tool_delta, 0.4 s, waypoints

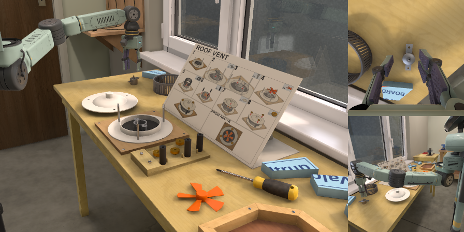R -194 473 1658, -1 100 -4, -91 0 42, 53. Base. Camera 568, 0 40 92, 100 -1 0

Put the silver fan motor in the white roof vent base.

R476505511499495503500 B500500500
